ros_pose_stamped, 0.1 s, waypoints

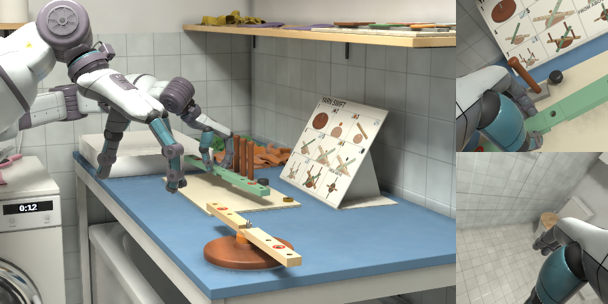R 640 -609 291, 0 0 -100, 87 -49 0, 119, tips 21 -14 152, 30 130 154, 6 130 155. L 734 472 76, 1 1 -100, -86 -51 -1, 26, tips 21 -34 153, 29 -80 155, 5 -81 153. Camera 795 -1773 547, -1 98 -19, 100 1 -1
right_pose: {position: {x: 0.6401, y: -0.6089, z: 0.2909}, orientation: {x: -0.863, y: -0.505, z: -0.003, w: 0.000}}
right_gripper: {position: 0.1190}
right_thumb: {thumb_x: 0.0213, thumb_y: -0.0136, thumb_z: 0.1519}
right_index: {index_x: 0.0299, index_y: 0.1296, index_z: 0.1536}
right_middle: {middle_x: 0.0057, middle_y: 0.1302, middle_z: 0.1545}
left_pose: {position: {x: 0.7338, y: 0.4715, z: 0.0762}, orientation: {x: -0.870, y: 0.493, z: -0.003, w: 0.006}}
left_gripper: {position: 0.0257}
left_thumb: {thumb_x: 0.0212, thumb_y: -0.0344, thumb_z: 0.1532}
left_index: {index_x: 0.0291, index_y: -0.0800, index_z: 0.1550}
left_middle: {middle_x: 0.0052, middle_y: -0.0810, middle_z: 0.1535}

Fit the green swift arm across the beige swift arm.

right_pose: {position: {x: 0.6401, y: -0.6093, z: 0.2907}, orientation: {x: -0.861, y: -0.508, z: -0.004, w: 0.004}}
right_thumb: {thumb_x: 0.0212, thumb_y: -0.0135, thumb_z: 0.1519}
left_pose: {position: {x: 0.7512, y: 0.3862, z: 0.1076}, orientation: {x: -0.829, y: 0.559, z: -0.003, w: 0.007}}
left_gripper: {position: 0.0108}
left_thumb: {thumb_x: 0.0247, thumb_y: -0.0677, thumb_z: 0.1414}
left_index: {index_x: 0.0293, index_y: -0.0559, index_z: 0.1466}
left_middle: {middle_x: 0.0062, middle_y: -0.0717, middle_z: 0.1502}
